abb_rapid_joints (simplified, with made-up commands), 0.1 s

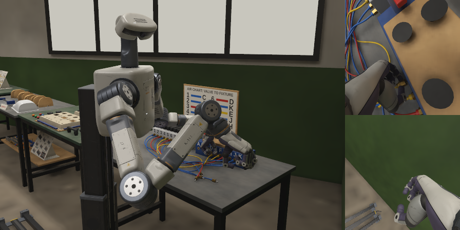R joints 27 38 -14 127 34 -104 32, 500 -257 317, 0 0 -100, 100 0 0, 16, tips 17 25 106, 17 69 108, 6 44 74, -10 41 66, -22 40 60. L joints -7 46 16 74 41 -88 130, 360 622 34, 44 -23 -87, 77 -41 49, 0, tips 14 -36 104, 19 -58 108, 7 -45 63, -10 -43 56, -22 -42 51. Torso joints 884. Base. Camera 479 -1259 728, -19 96 -22, 98 20 0
T_ROB_R: MoveAbsJ [27.4,37.7,-13.6,127.3,33.9,-103.5,32.2], v10, fine, tool0;
T_ROB_R: g_MoveTo 15.9;
T_ROB_R: Set_thumb [16.8,25.4,106.4];
T_ROB_R: Set_index [17.4,68.7,108.0];
T_ROB_R: Set_middle [5.9,43.7,74.4];
T_ROB_R: Set_ring [-9.8,40.6,66.0];
T_ROB_R: Set_little [-21.7,39.5,59.6];
T_ROB_L: MoveAbsJ [-7.2,46.4,16.1,74.2,40.9,-88.2,129.7], v10, fine, tool0;
T_ROB_L: g_MoveTo 0.0;
T_ROB_L: Set_thumb [13.7,-36.4,104.5];
T_ROB_L: Set_index [18.5,-58.1,108.1];
T_ROB_L: Set_middle [6.7,-44.9,62.7];
T_ROB_L: Set_ring [-10.2,-43.0,56.1];
T_ROB_L: Set_little [-22.0,-41.8,51.0];
Set_torso [883.9];
Set_base [0.0,0.0,0.0];

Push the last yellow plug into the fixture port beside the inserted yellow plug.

T_ROB_R: MoveAbsJ [27.4,37.6,-13.7,127.4,33.9,-103.6,32.2], v10, fine, tool0;
T_ROB_R: g_MoveTo 16.1;
T_ROB_R: Set_thumb [16.9,24.6,106.4];
T_ROB_R: Set_index [16.6,68.7,108.0];
T_ROB_R: Set_middle [5.9,43.8,74.5];
T_ROB_R: Set_ring [-9.9,40.6,65.5];
T_ROB_R: Set_little [-21.6,39.5,59.6];
T_ROB_L: MoveAbsJ [-7.1,46.4,16.3,74.0,40.9,-88.1,129.8], v20, fine, tool0;
T_ROB_L: Set_thumb [19.7,-59.3,88.6];
T_ROB_L: Set_index [24.5,-32.6,87.3];
T_ROB_L: Set_ring [-10.7,-42.6,55.6];
T_ROB_L: Set_little [-21.6,-41.8,50.9];
Set_base [0.1,0.0,0.0];
